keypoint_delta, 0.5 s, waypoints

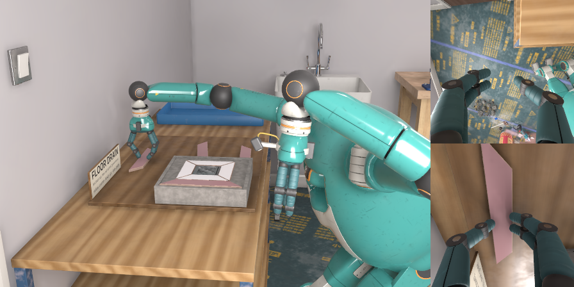R -272 592 1701, 1 100 0, 99 -1 -14, 24, tips 0 -21 145, 12 20 146, -12 20 147. L 133 429 912, -12 99 -10, 22 12 97, 39, tips 0 29 145, 12 -28 147, -12 -28 147. Base. Camera 628, -1 31 95, 100 2 0

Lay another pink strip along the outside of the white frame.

R500490500517499497483500502t500516494i500487497m500486496 L500500500501501504499499496t500501501i500500499m500499500 B500500500
